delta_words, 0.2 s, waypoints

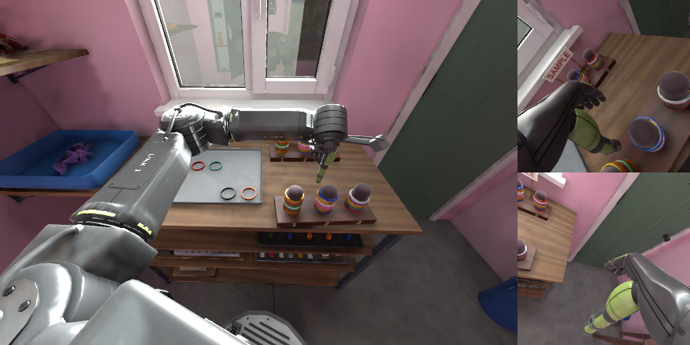R 519 155 163, 0 100 0, 39 0 92, 96, tips 15 -12 123, 21 106 124, 4 106 125, -13 107 122, -28 104 102. L 196 361 400, 0 100 -1, -42 -1 -91, 74, tips 15 -2 125, 21 -91 125, 4 -91 125, -12 -91 121, -27 -91 108. Base. Head 23 43. Camera 510, 0 68 73, 100 0 0

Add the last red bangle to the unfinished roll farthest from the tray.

R right 0 L left 51 down 3 away 20 ccw 1 tipleft 1t500500500i500500500m500500500l500498500 B500500500
